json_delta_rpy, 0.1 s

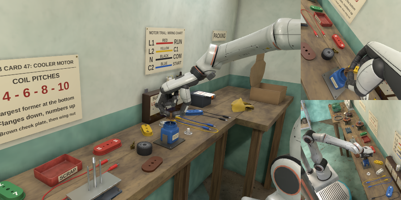R 478 -234 111, 8 1 -100, 98 19 8, 0, tips 24 53 154, 26 79 156, 9 62 92, -14 58 82, -30 59 74. Camera 267 637 448, 31 -91 -29, -94 -33 2

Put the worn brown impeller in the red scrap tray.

{"arm": {"position": {"x": 0.0, "y": -0.3, "z": 0.1}, "middle": {"middle_x": 0.0, "middle_y": 0.9, "middle_z": -0.7}}}
